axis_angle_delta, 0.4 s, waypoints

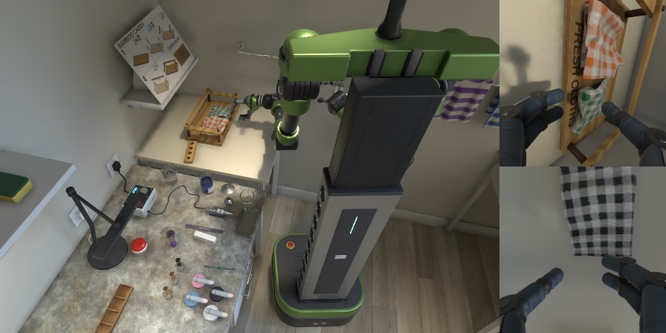R 502 -53 290, 96 -26 -11, 11 -3 99, 45, tips 0 -32 145, 12 31 147, -12 30 147. L 598 434 100, 19 69 -69, 19 67 72, 44, tips 0 31 145, 12 -30 146, -12 -30 147. Base. Camera -855 403 1219, 68 -2 -73, -2 -100 0

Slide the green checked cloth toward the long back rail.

right position: 0.0 0.0 0.0; gripper: 4.6; thumb: 0.0 0.0 0.0; index: 0.0 -0.1 0.0; middle: 0.0 0.0 0.0
left position: 6.3 -1.4 -1.1; rotation: -0.99 0.03 -0.14 0.4; gripper: 4.5; thumb: 0.0 0.0 0.0; index: 0.0 0.0 0.0; middle: 0.0 0.0 0.0
base: 0.0 0.0 0.0
